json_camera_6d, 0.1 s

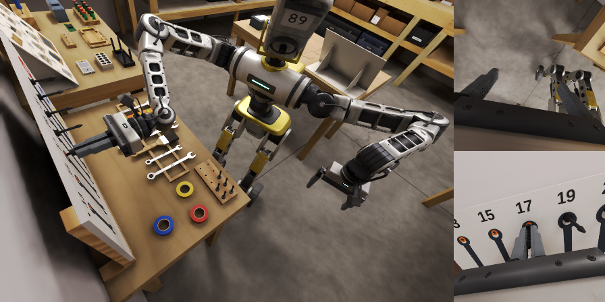R -338 -2 472, -76 43 -48, -63 -68 39, 7. L 322 142 653, -16 59 79, -81 -54 24, 110. Base. Camera 760, 16 -59 -79
{"right": {"position": [-0.338, -0.002, 0.472], "rotation": [0.155, -0.598, -0.787, -0.627, -0.675, 0.389], "gripper": 0.007}, "left": {"position": [0.322, 0.142, 0.653], "rotation": [-0.569, 0.599, -0.564, -0.807, -0.537, 0.244], "gripper": 0.110}, "base": [0.000, 0.000, 0.000]}

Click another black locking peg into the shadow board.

{"right": {"position": [-0.349, 0.003, 0.464], "rotation": [0.155, -0.598, -0.786, -0.627, -0.675, 0.389], "gripper": 0.000}, "left": {"position": [0.323, 0.142, 0.653], "rotation": [-0.569, 0.599, -0.564, -0.807, -0.537, 0.244], "gripper": 0.110}, "base": [0.000, 0.000, 0.000]}
